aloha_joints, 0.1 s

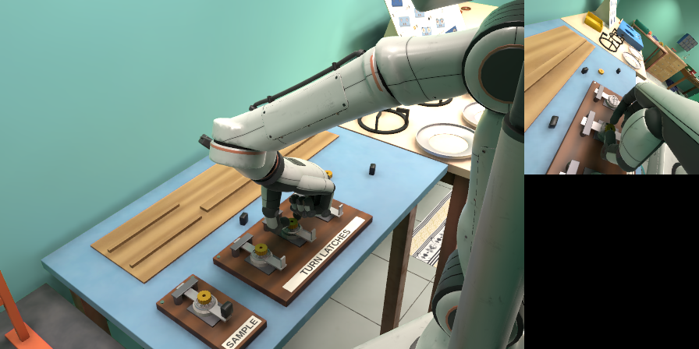R joints -36 -2 126 -62 88 101, 433 104 44, 0 0 -100, 26 -96 0, 5, tips 24 47 155, 25 85 157, 9 62 98, -14 58 87, -31 57 79. Torso joints 359. Base. Camera -288 490 736, 75 -34 -57, -44 -90 -4
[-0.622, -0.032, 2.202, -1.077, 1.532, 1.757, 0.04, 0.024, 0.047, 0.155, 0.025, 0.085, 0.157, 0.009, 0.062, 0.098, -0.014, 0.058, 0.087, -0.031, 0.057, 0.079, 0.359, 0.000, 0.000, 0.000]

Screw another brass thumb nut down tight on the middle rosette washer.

[-0.616, 0.002, 2.166, -1.065, 1.589, 1.797, 0.00, 0.026, 0.055, 0.152, 0.026, 0.077, 0.153, 0.009, 0.063, 0.098, -0.014, 0.058, 0.087, -0.030, 0.057, 0.079, 0.359, 0.000, 0.000, 0.000]
